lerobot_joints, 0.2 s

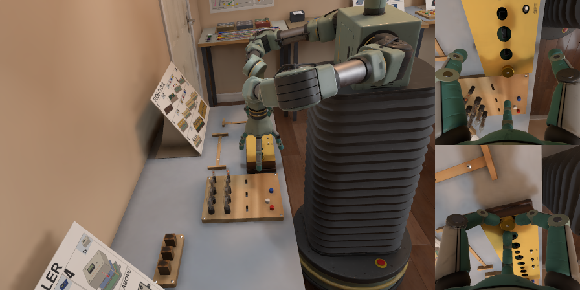R joints 77 26 -91 114 -138 107 99, 417 -73 53, 0 0 -100, -71 71 0, 30, tips 0 -23 132, 20 11 133, -20 11 133. L joints 100 42 -118 120 -117 81 -101, 418 196 79, 0 0 -100, -91 -41 0, 142, tips 0 82 147, 70 -40 147, -70 -41 147. Torso joints 362. Base. Camera 441 1134 732, 11 -83 -54, -99 -6 -11
{"right_j1.pos": 76.8, "right_j2.pos": 25.9, "right_j3.pos": -91.4, "right_j4.pos": 113.6, "right_j5.pos": -138.3, "right_j6.pos": 107.1, "right_j7.pos": 98.8, "right_grip.pos": 21, "right_thumb_x.pos": 0.0, "right_thumb_y.pos": -23.0, "right_thumb_z.pos": 132.1, "right_index_x.pos": 19.9, "right_index_y.pos": 11.4, "right_index_z.pos": 132.8, "right_middle_x.pos": -19.9, "right_middle_y.pos": 11.5, "right_middle_z.pos": 132.8, "left_j1.pos": 100.0, "left_j2.pos": 41.7, "left_j3.pos": -117.7, "left_j4.pos": 120.2, "left_j5.pos": -117.4, "left_j6.pos": 80.7, "left_j7.pos": -101.2, "left_grip.pos": 100, "left_thumb_x.pos": 0.0, "left_thumb_y.pos": 81.6, "left_thumb_z.pos": 146.6, "left_index_x.pos": 69.9, "left_index_y.pos": -40.4, "left_index_z.pos": 146.7, "left_middle_x.pos": -70.2, "left_middle_y.pos": -40.6, "left_middle_z.pos": 146.8, "t1.pos": 361.9, "forward.pos": 0.0, "left.pos": 0.0, "turn_left.pos": 0.0}

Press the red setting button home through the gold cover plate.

{"right_j1.pos": 76.8, "right_j2.pos": 25.9, "right_j3.pos": -91.4, "right_j4.pos": 113.5, "right_j5.pos": -138.3, "right_j6.pos": 107.1, "right_j7.pos": 98.7, "right_grip.pos": 21, "right_thumb_x.pos": 0.0, "right_thumb_y.pos": -23.1, "right_thumb_z.pos": 132.2, "right_index_x.pos": 19.6, "right_index_y.pos": 11.4, "right_index_z.pos": 132.7, "right_middle_x.pos": -19.3, "right_middle_y.pos": 11.8, "right_middle_z.pos": 132.7, "left_j1.pos": 100.0, "left_j2.pos": 41.7, "left_j3.pos": -117.7, "left_j4.pos": 120.2, "left_j5.pos": -117.4, "left_j6.pos": 80.7, "left_j7.pos": -101.2, "left_grip.pos": 100, "left_thumb_x.pos": 0.0, "left_thumb_y.pos": 82.3, "left_thumb_z.pos": 146.3, "left_index_x.pos": 70.5, "left_index_y.pos": -40.6, "left_index_z.pos": 146.1, "left_middle_x.pos": -70.6, "left_middle_y.pos": -41.5, "left_middle_z.pos": 146.2, "t1.pos": 361.9, "forward.pos": 0.0, "left.pos": 0.0, "turn_left.pos": 0.0}
